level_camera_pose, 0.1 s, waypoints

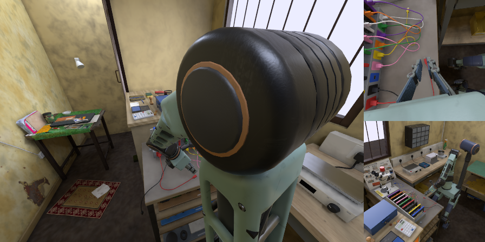R 50 492 412, 46 84 28, 52 0 -85, 17. Base. Camera 1391, 0 48 88, 100 0 0
R513623353546584528552500415017 B500500500

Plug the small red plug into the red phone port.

R512624353546584528552500415017
